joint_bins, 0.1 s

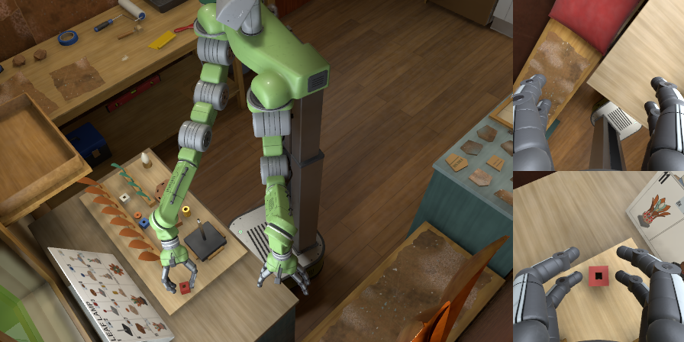R joints -43 36 25 18 43 -58 59, 525 333 85, 14 60 -79, 98 -22 0, 46, tips 18 -31 146, 18 31 146, -18 31 146, -18 -31 147. L joints 65 -42 84 73 132 131 -153, 237 535 189, 8 18 -98, 77 -64 -5, 126, tips 18 74 147, 18 -74 147, -18 -74 147, -18 74 147. Torso joints 825. Base. Camera 502 1039 1540, -23 -56 -80, -88 46 -6

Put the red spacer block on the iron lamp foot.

128 133 119 127 128 133 123 92 128 128 128 128 128 128 128 128 128 128 128 128 128 128 128 128 128 128 128 255 128 128 128 128 128 128 128 128 128 128 128 128 128 128 128 128
